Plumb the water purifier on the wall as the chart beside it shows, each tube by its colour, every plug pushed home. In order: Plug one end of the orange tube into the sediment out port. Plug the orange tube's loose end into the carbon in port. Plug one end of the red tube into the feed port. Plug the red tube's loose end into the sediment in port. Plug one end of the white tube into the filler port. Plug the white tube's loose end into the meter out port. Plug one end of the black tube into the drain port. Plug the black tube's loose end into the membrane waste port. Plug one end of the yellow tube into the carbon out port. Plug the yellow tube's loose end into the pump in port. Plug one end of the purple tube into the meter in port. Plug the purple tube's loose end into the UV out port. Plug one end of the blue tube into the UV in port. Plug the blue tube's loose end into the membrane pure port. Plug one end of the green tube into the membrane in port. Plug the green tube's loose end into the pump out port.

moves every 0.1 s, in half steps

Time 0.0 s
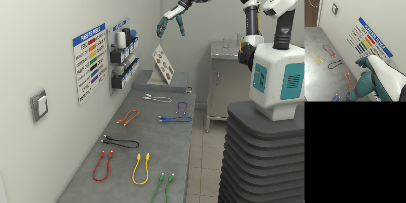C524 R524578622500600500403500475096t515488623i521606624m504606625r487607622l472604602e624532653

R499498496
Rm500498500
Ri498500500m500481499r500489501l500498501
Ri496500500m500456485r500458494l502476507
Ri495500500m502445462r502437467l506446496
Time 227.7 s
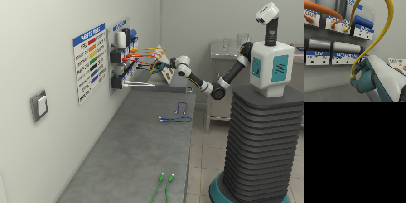C524 R499662737431572497441446560001t515536623i516560624m506545563r490542556l478541551e608693728

R469500509530450487500
R473502510530450489500
R476502513531450491500
R480500514531450493500
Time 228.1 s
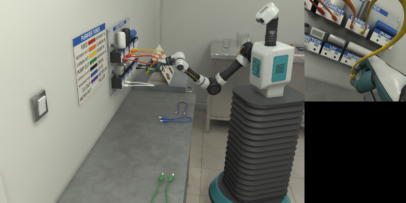C524 R493663739439579490422442523001t515536623i516560624m506545563r490542556l478541551e605689743

R486494515530450497500
R489488518526452503500
R496482517523454506500
R499474518523456508500
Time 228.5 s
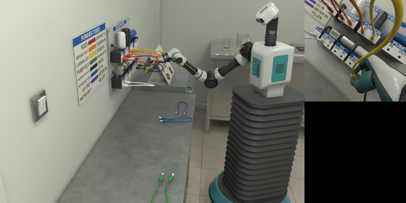C524 R490662742443581486421441484001t515536623i516560624m506545563r490542556l478541551e603682758

R505466520522456512500
R509462521521458516500
R513454522517462521500
R515446520515464522500
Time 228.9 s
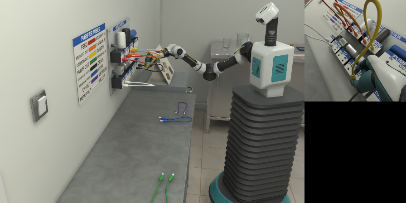C524 R491654746439577480437438454001t515536623i516560624m506545563r490542556l478541551e604673772

R519440521514466524500
R519432523512470528500
R520422528511472532500
R517414531508476535500
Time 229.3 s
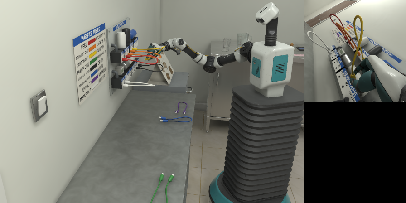C524 R494641750430566473462433436001t515536623i516560624m506545563r490542556l478541551e606661784

R507410537507480537500
R494416540504486532500
R472440530503492521500
R453472513499496510500
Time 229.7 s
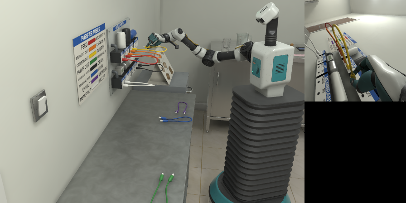C524 R492624759420550467484429431001t515536623i516560624m506545563r490542556l478541551e603652786

R450492494500496502500
R463498484500496498500
R483498485
hold
